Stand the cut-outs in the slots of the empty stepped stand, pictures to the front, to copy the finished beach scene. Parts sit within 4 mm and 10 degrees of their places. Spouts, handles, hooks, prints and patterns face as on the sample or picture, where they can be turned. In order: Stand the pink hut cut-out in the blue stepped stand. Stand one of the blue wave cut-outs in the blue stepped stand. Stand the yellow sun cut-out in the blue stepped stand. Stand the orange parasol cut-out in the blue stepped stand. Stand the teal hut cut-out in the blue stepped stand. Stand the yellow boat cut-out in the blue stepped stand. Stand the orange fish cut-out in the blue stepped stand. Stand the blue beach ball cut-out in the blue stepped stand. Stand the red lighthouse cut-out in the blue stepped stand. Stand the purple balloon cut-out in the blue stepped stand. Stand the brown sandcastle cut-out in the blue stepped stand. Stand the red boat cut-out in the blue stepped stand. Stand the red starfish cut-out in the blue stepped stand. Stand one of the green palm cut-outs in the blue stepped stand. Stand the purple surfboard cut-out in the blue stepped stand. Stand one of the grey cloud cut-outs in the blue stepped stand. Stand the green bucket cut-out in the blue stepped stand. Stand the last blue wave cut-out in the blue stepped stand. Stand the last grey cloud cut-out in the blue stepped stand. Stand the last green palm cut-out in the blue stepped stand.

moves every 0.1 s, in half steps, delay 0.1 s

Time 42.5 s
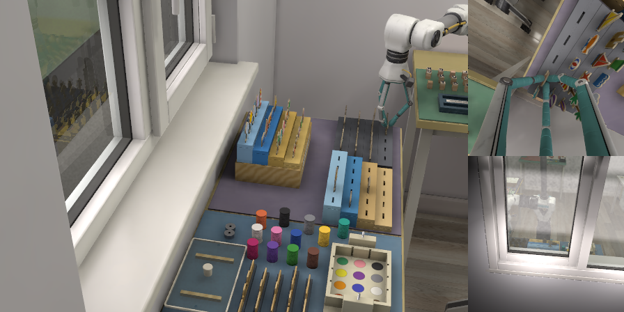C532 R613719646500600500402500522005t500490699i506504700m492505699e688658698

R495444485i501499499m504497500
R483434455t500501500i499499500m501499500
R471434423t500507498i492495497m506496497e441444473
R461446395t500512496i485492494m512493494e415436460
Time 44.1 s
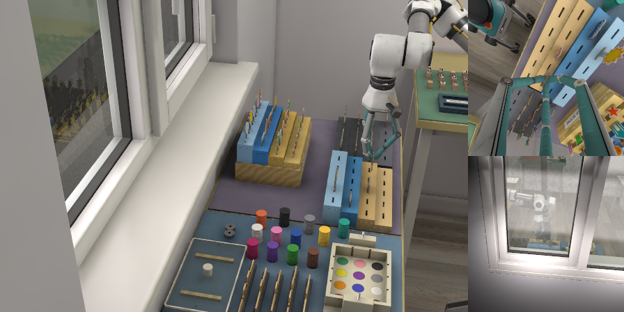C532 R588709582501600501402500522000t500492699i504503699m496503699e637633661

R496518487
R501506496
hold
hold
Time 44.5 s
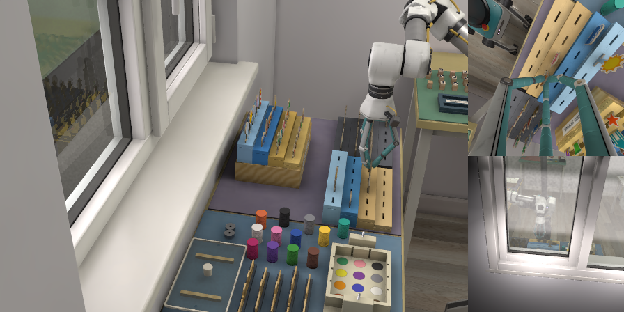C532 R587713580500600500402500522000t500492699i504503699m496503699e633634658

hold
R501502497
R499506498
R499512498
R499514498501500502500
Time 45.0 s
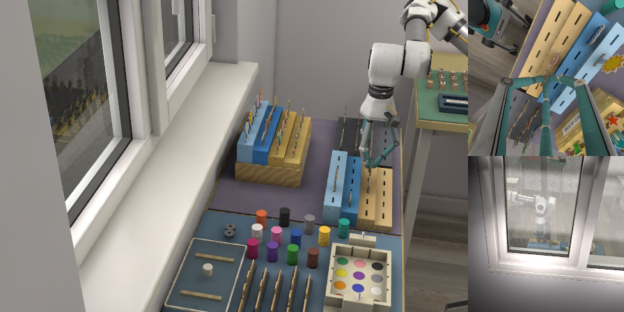C532 R587713580500600500402500522000t500492699i504503699m496503699e633635659

R501516497501500504500
R503516497502502506500
hold
hold
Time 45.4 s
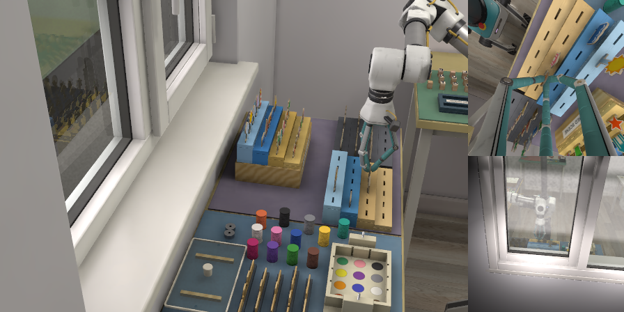C532 R587716580499600501402498522000t500492699i504503699m496503699e633636659

R501500497i483490492
hold
hold
Rt500497499i503502500m496502500
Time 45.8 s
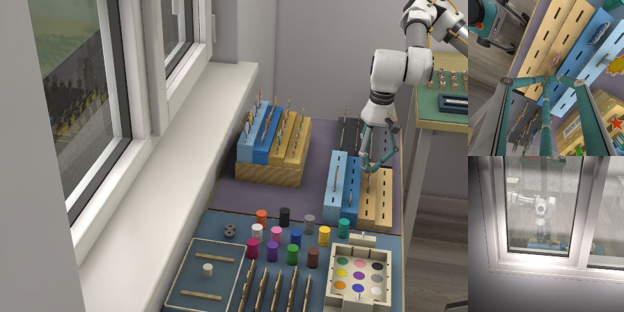C532 R587717580497600501403497523000t500492699i504503699m496503699e633636659

hold
Rt500497499i504502499m496502500
Rt500496499i504502499m495503500
Rt500493501i505502500m495503500
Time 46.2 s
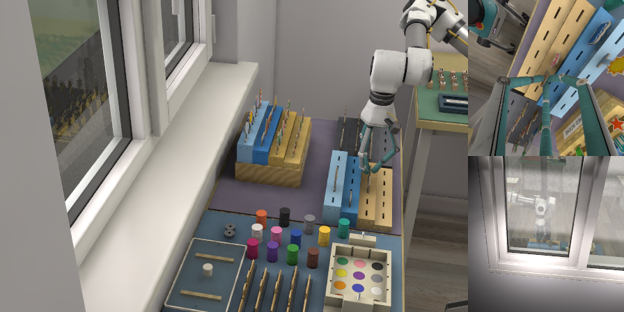C532 R587717580498600501403498523008t500488697i507505698m492505699e633636659

Rt500494502i506503501m494503501
Rt500496502i507504501m494503501
hold
hold
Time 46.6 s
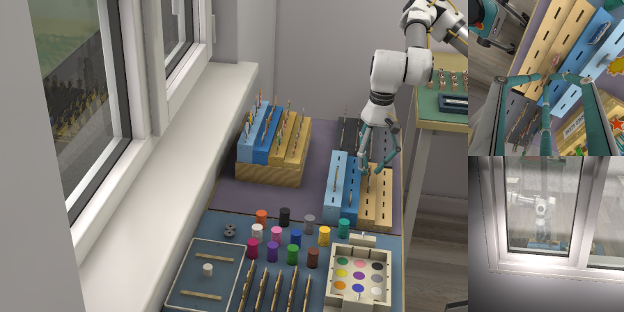C532 R587717580498600501403497523024t500481699i515509699m484509699e633636659

hold
hold
hold
hold
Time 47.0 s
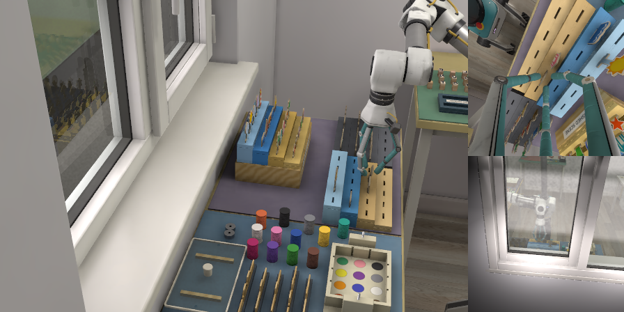C532 R587717580498600501403497523026t500481699i517510699m483510700e633636659

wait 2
R499498498t500505500i496498500m504497500
hold
Rt500505500i496498500m505498500
Rt500505500i496498500m505498500
Rt500505500i496498500m505498500
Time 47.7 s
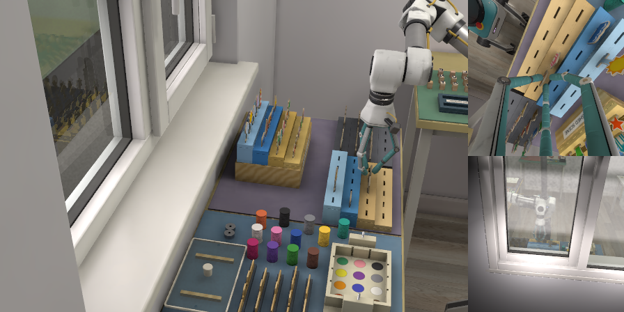C532 R587717580498600501403497523015t500487699i512507699m488507700e633636659

Rt500505500i496498500m504497500
Rt500505500i496498500m504497500
Rt500497499i505502500m496502499
Rt500497499i504501499m496501499
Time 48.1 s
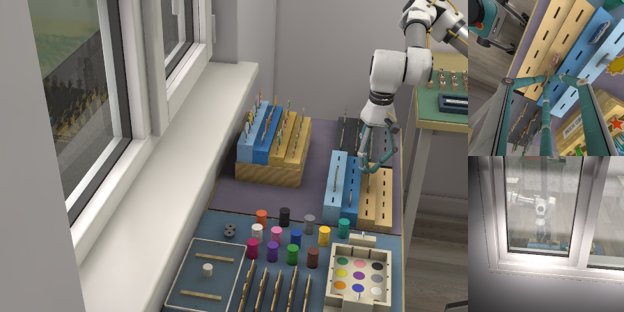C532 R587717580498600501403497523006t500492700i508506699m492505700e633636659

Rt500497499i504501499
Rt500495500i505503500m495503500
Rt500494500i505503501m495504500
Rt500493501m495503501
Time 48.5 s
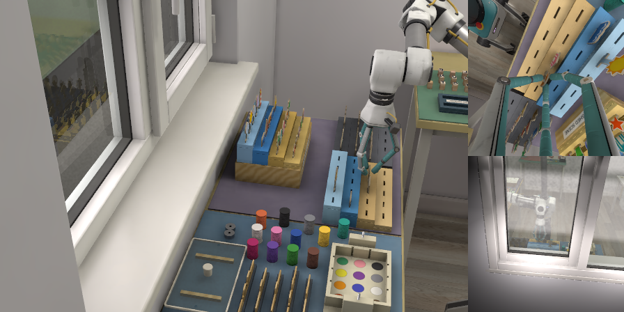C532 R587717580498600501403497523019t500485699i515508699m486508699e633636659

hold
hold
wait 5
R496480499
R492460502
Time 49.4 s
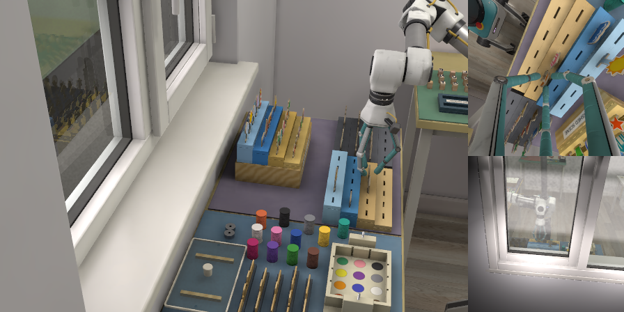C532 R587717580498600501403497523027t500480700i517509699m483510700e633636659

R500446519
R511448541e537484528
R527456571
R537462595
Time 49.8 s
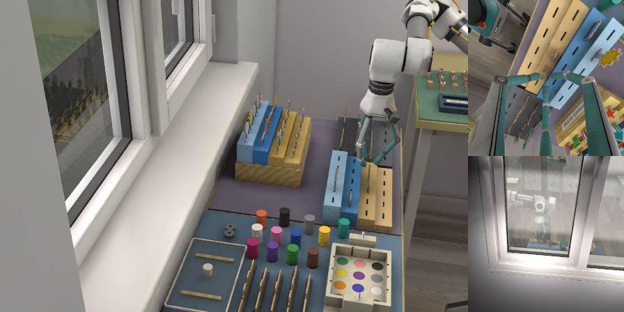C532 R587710583498600501403498522027t500480700i517509699m483510700e636634661

R544472610499500498500
R544480616
R545488618e589530580
R547492619
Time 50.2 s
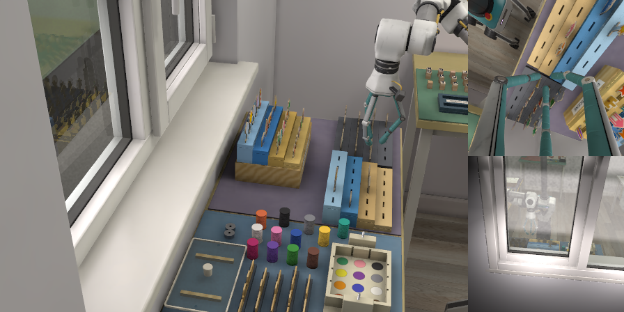C532 R593705601498600500403498522027t500480700i517509699m483510700e649636674

R547494617501498497500
R547498617
R545502618
R547504617e597548550
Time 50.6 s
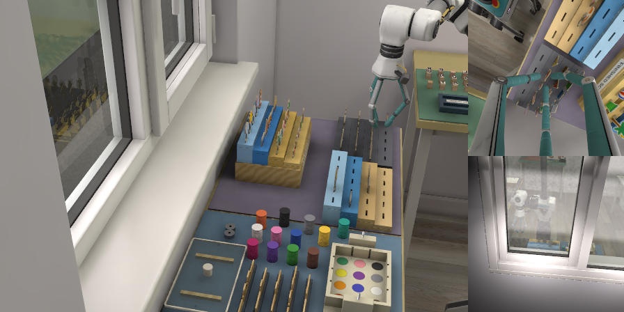C532 R601704622498600500402499522027t500480700i517509699m483510700e666642687

R547508617
R544514616501500497500
R542524610
R539534599
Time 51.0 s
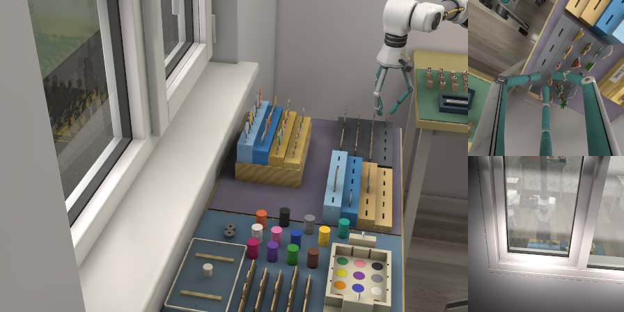C532 R609706642499600500402499522027t500480700i517509699m483510700e683651695

R531548574
R520556548e544540513
R511556522
R504546507
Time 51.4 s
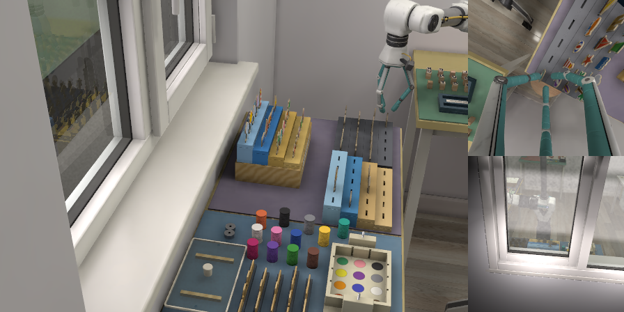C532 R614713657500600499402500521027t500480700i517509699m483510700e694660699

R502530499
hold
hold
hold
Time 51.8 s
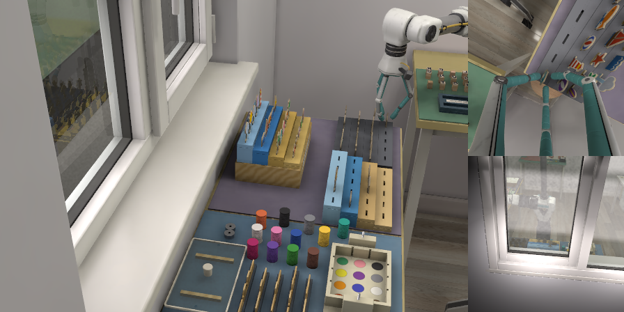C532 R615720658500600500402500522027t500480700i517509699m483510700e695662699

R503502497t500503500i498499500m503498500
R505504496t500505500i496498500m505497500
R505504496t500505500i496498500m505497500
Rt500505500i496498500m505497500
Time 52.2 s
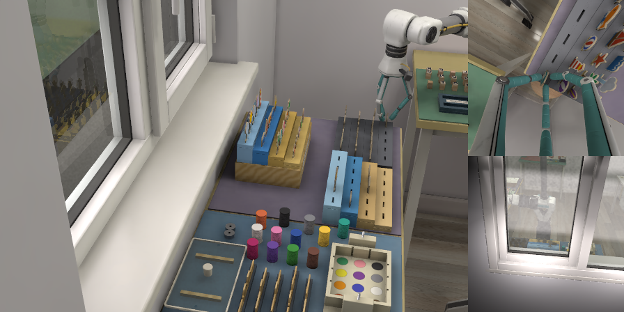C532 R615721658500600500402500522019t500484700i514508699m486507700e696663699

Rt500505500i496498500m505497500
Rt500505500i496498500m505497500
R501492497t500505500i496498500m505497500
R501484497t500505500i496498500m506497500
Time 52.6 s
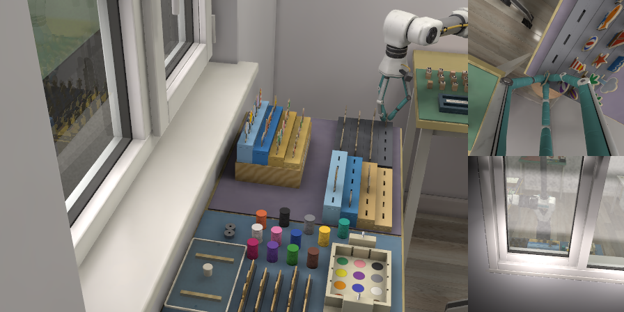C532 R615721658500600500402500522007t500490700i509505699m492504700e696663700

R500462494t500500499i496497500m501500499
R498440486t500500499i496497500
R489420461i495497500
R480412433t500507498i496497497m508495497e448442481
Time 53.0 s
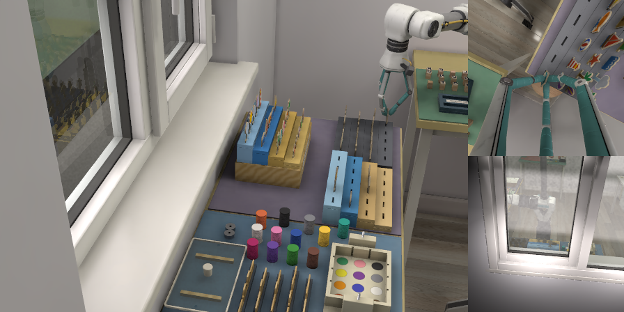C532 R615715657500600500402500521004t500490700i506504700m494505700e695661699

R470420402t500512496i490494494m515491494e428430473
R465434385t500516494i485490491m519488491e415428465
R461454374i484490492m517488492e409436460
R461468368t500513495e407438453
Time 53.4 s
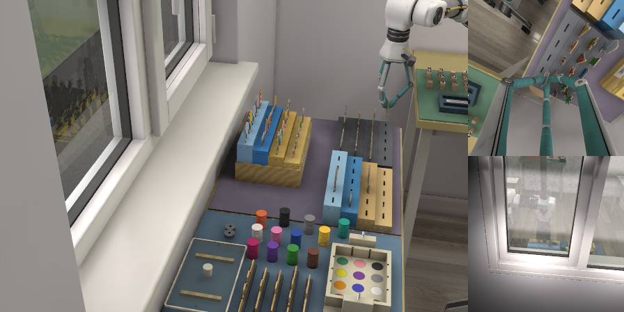C532 R610702641500600501402500521000t500492699i505503699m496504699e684650695

R460482366m517489492
R458490364
R458496364
R458498366e404464431
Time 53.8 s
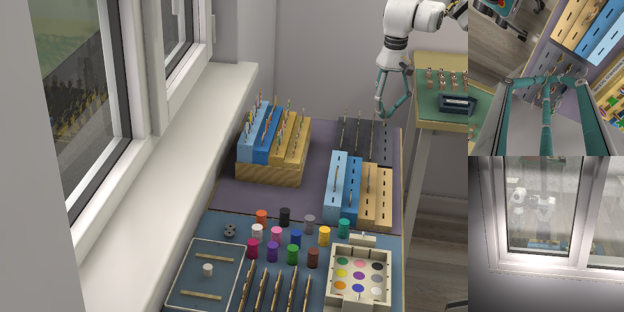C532 R602699619500600501402500522000t500492699i505503699m497503699e667639685

R460498366e409462422
R460498364e411464414
R458498364e414472412
R458498366e417478407
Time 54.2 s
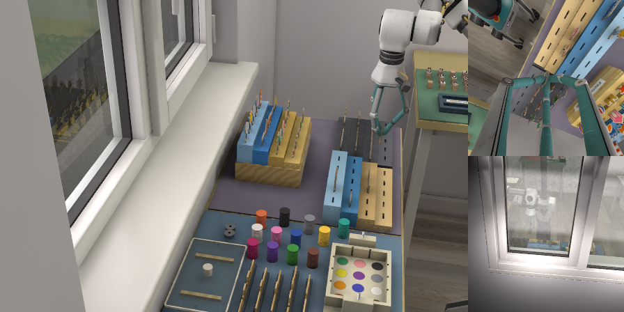C532 R595699596500600501402500522000t500492699i505503699m497503699e650631671

R458498366e421482402
R460500366e424488397
R460510370e428496397
R462522378e435506405
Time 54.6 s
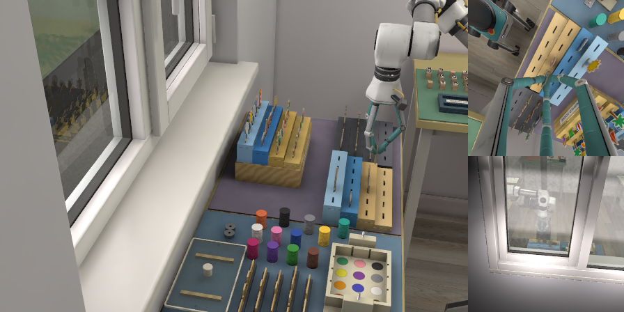C532 R587699573500600501402500522000t500492699i505503699m497503699e635627653

R471542404e446516425
R481558435e457526453
R491564465e472526480
R499558485e481528500
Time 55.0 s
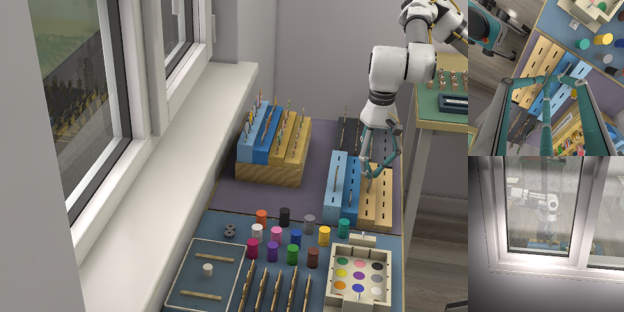C532 R582707557500600501402500522000t500492699i505503699m497503699e626628638

R503540495e489520504
R501522497
hold
hold
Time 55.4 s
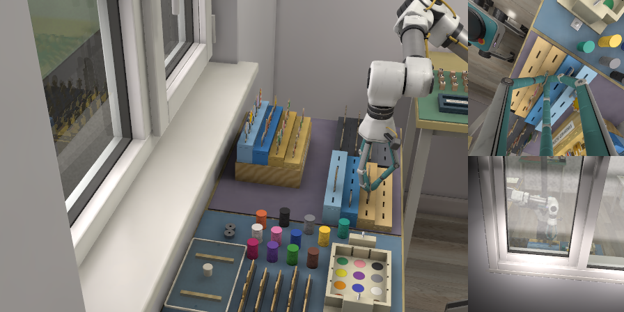C532 R582714556500600500402500522000t500492699i505503699m497503699e623631638

hold
R500502500
R498506501
R497510499
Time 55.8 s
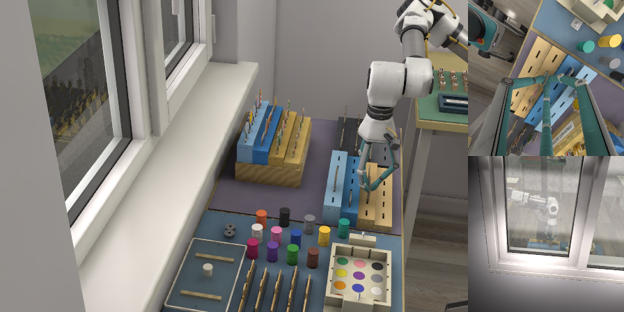C532 R582714556500600500402500522000t500492699i505503699m497503699e623631638

R499514498500502500500
R502516499498508501500
R503518501496514501500
R503518503496512501500
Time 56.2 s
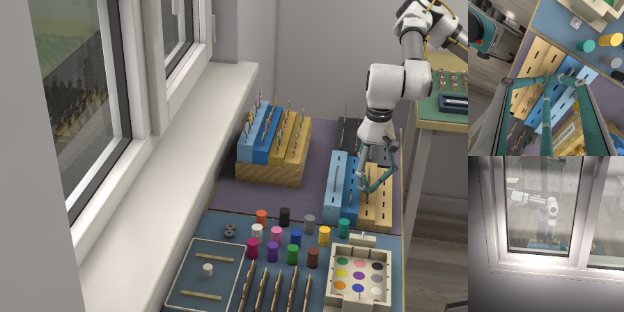C532 R582716556500600499403500524000t500493699i505503699m498504699e623632638

hold
hold
R501498497
hold
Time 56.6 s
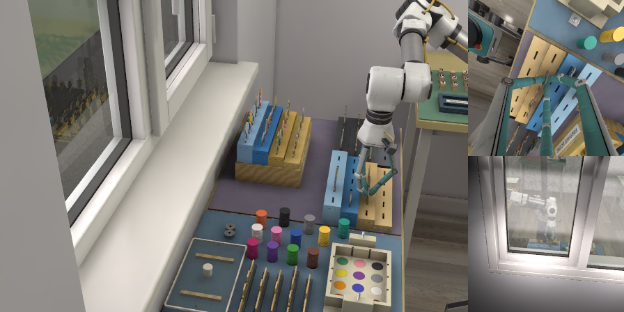C532 R582718557499600498404500528000t500493699i505503699m498504699e623633640

hold
hold
Rt500497499i504502500m496500500
hold
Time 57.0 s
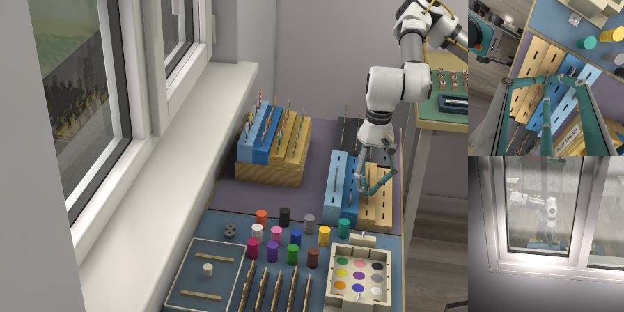C532 R582718557499600498404500528000t500492699i505503699m497504699e623633640

Rt500497499i504503500m495501500
Rt500497499i505503500m496500499
Rt500495500i505503500m496501499
Rt500492501i506503500m495503500
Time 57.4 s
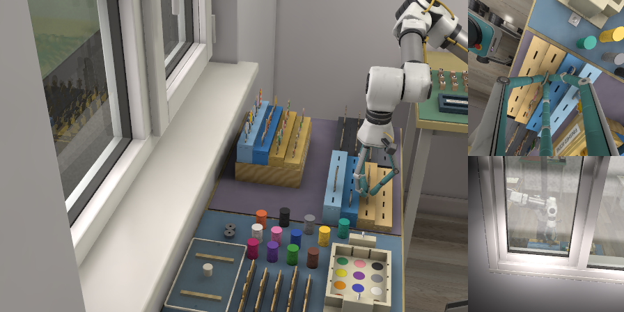C532 R582718557499600498404500528011t500487697i511507699m492504698e623633640

Rt500494502i505503501m494504502
Rm493504502
Rm495503501
hold
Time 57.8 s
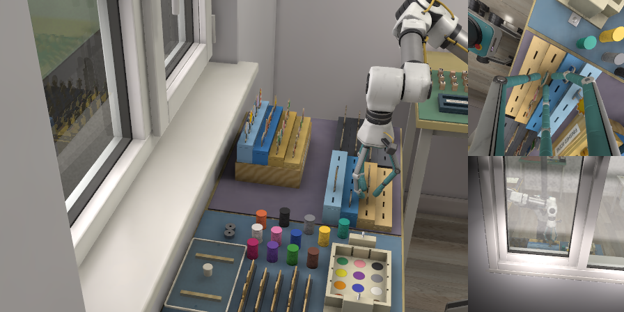C532 R582718557499600498404500528026t500480699i517510700m484509700e623633640

hold
R497478499
R496460501
R498442513
R506440530
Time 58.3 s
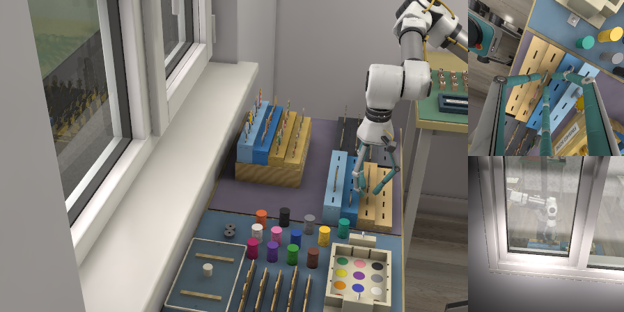C532 R581716557499600498404500528027t500480699i517510700m483510700e623632640

R514446561502498499500e537484549
R522456587e549490572
R529468608502496499500e557502591
R530480618502496499500e560510594
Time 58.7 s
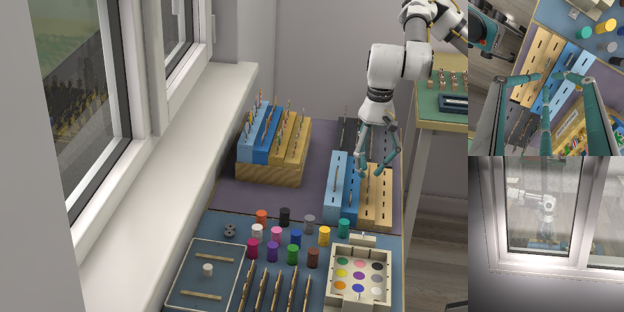C532 R583706566499600498404499527027t500480699i517510700m483510700e629629647

R529492621502496499500
R529500621502496499500
R530508618502496499500
R530516617503496497500e565538584
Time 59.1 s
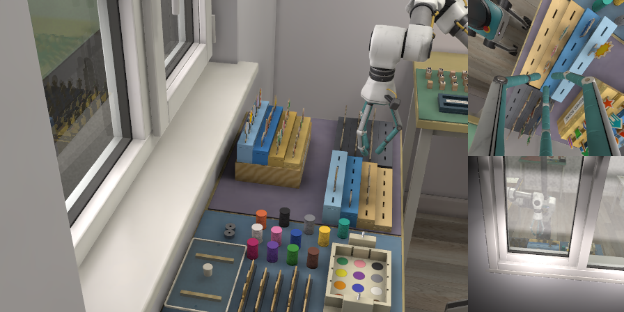C532 R588704587499600498403499525027t500480699i517510700m483510700e641631664

R526528605503496497500e559538571
R522540587504496499500
R515554558504496499500
R508564531
